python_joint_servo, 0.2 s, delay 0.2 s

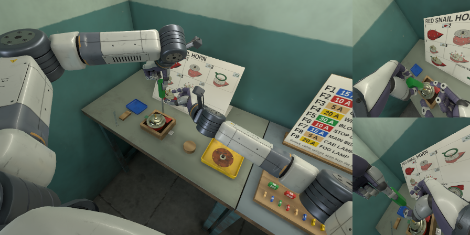R joints 58 5 -80 84 2 -31 138, 572 254 216, 4 95 -31, 100 -4 0, 29, tips 14 16 124, 15 77 125, 6 44 74, -10 40 66, -21 39 60. L joints 96 49 -95 104 59 -104 111, 573 297 259, 0 0 -100, -51 -86 0, 11, tips 15 -28 124, 16 -64 125, 7 -45 63, -10 -42 56, -22 -41 51. Torso joints 775. Base. Head 24 48. Camera 122 32 645, 61 27 -74, 41 -91 0
right.servo_j([1.017, 0.091, -1.398, 1.464, 0.036, -0.535, 2.403])
right.gripper.move(0.029)
right.move_thumb(0.014, 0.016, 0.124)
right.move_index(0.015, 0.077, 0.125)
right.move_middle(0.006, 0.044, 0.074)
right.move_ring(-0.010, 0.040, 0.066)
right.move_little(-0.021, 0.039, 0.060)
left.servo_j([1.677, 0.848, -1.655, 1.822, 1.038, -1.807, 1.934])
left.gripper.move(0.011)
left.move_thumb(0.015, -0.028, 0.124)
left.move_index(0.016, -0.064, 0.125)
left.move_middle(0.007, -0.045, 0.063)
left.move_ring(-0.010, -0.042, 0.056)
left.move_little(-0.022, -0.041, 0.051)
torso.move(0.775)
base.move(0.000, 0.000, 0.000)
head.move(0.420, 0.838)

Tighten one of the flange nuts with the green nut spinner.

right.servo_j([0.981, 0.156, -1.399, 1.499, 0.002, -0.498, 2.415])
right.move_middle(0.006, 0.044, 0.073)
left.servo_j([1.715, 0.774, -1.707, 1.735, 1.129, -1.895, 2.131])
left.gripper.move(0.000)
left.move_thumb(0.017, -0.041, 0.120)
left.move_index(0.017, -0.051, 0.121)
left.move_middle(0.007, -0.045, 0.062)
left.move_ring(-0.010, -0.043, 0.055)
left.move_little(-0.021, -0.041, 0.052)
head.move(0.418, 0.837)
